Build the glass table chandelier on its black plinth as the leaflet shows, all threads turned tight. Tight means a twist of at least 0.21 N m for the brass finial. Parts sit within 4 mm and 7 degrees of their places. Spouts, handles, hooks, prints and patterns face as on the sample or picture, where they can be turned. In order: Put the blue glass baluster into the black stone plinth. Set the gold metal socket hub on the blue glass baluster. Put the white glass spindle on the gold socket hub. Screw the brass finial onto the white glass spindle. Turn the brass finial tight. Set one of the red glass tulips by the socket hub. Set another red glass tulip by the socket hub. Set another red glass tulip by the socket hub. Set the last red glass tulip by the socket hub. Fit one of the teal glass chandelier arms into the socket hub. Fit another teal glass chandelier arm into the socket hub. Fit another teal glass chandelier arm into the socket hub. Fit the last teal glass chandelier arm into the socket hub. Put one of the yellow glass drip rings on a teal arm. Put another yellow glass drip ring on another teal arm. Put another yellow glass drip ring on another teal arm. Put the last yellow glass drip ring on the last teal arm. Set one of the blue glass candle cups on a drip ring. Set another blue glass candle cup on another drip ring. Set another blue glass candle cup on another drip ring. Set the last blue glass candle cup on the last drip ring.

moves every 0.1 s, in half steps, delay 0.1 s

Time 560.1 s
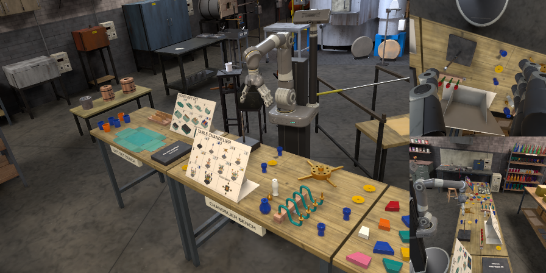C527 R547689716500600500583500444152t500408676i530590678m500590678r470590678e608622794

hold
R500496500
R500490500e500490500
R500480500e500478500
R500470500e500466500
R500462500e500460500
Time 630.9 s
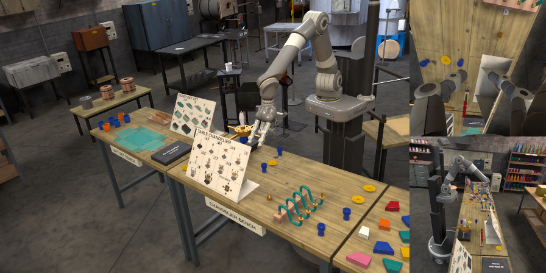C527 R547699614495600501436498423042t500466676i530625657m500531678r470622659e618579663

R482540417494492498500
R484556429494492498500
R487566441496494500500
R488572455496494500500
R490576462
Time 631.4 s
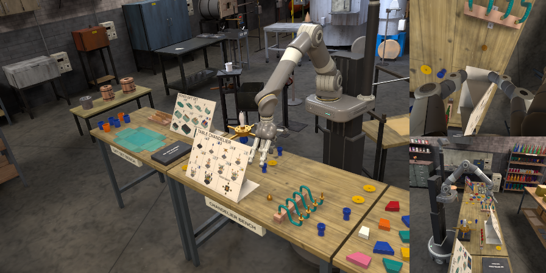C527 R544715594497600498442497419042t500466676i530625657m500531678r470622659e608591649

R493578472496498500500
R495580480496498500500
R495578486
R496578490498498502500
R496576494
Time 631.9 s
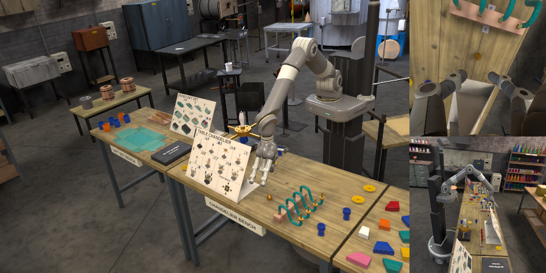C527 R543735588498600497444496418042t500466676i530625657m500531678r470622659e601601642

R498574496
R500570496498500500500
R500562498
R500546500
R500530502
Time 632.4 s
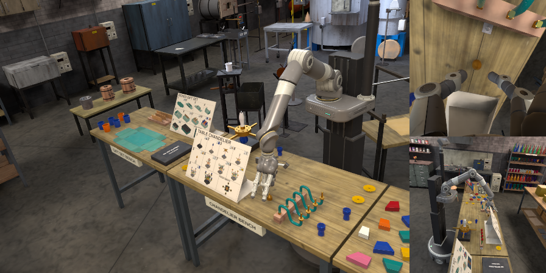C527 R542754587498600496444496417042t500466676i530625657m500531678r470622659e595613636

R500514502
hold
hold
R500506500
R498516500
R498528500
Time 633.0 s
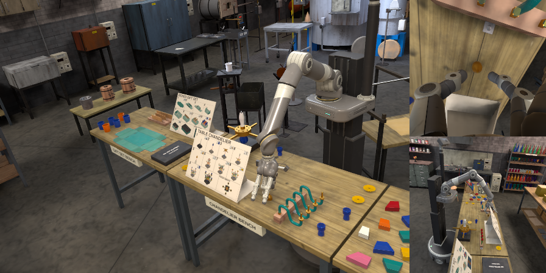C527 R542758587497600496444495417042t500466676i530625657m500531678r470622659e593615635

R500536500t500503500m500497500r500502498
R500536500t500505499i500498502m500492498
R500530500t500503500i500500501m500497500
R500520500t500506499i500498502m500491498r500502498
R500512500t500500501i500500499m500502501r500505496
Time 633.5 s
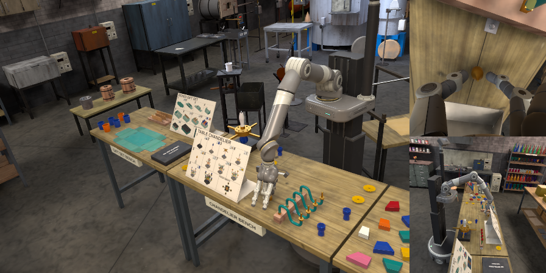C527 R542766587498600496444496417034t500469676i530624657m500526677r470621660e591622633

Rt500499500
Ri500504496r500504497
R500500500i500505496r500501499
Rt500508500m500495500
Rt500507500m500493500
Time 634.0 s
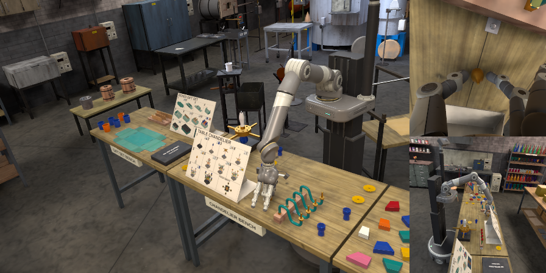C527 R542768587497600496444495417035t500470676i530623659m500528678r470625657e590623632

Rt500506498i500499500m500490497r500499500
Rt500514495i500496504m500478491r500497502
Rt500522491i500493506m500466484r500494505
Rt500524490i500492506m500466483r500494505
Rt500524490i500492506m500466484r500495504
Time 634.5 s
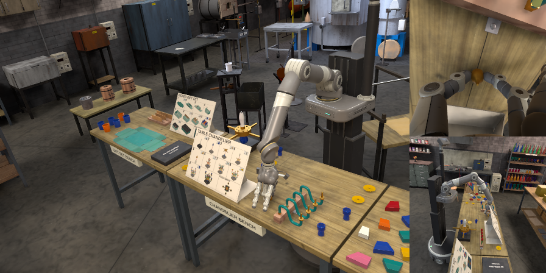C527 R542768587497600496444495417022t500476675i530621660m500521676r470616664e590623632

Ri500492506r500496503
Ri500492505r500496503
Ri500492505
Ri500492505r500497502
R500494500i500492505
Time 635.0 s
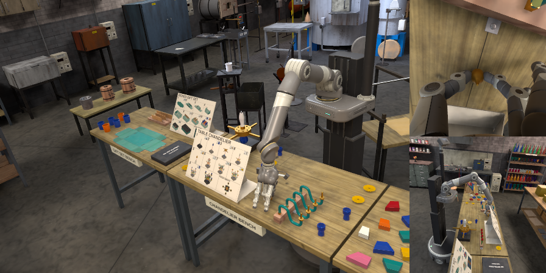C527 R542768587497600496444495417021t500476675i530608669m500520676r470610669e590623632

R500484500i500492505
R502474508500498500500
R505464522500496500500
R508454544500492500500
R511448566500486500500
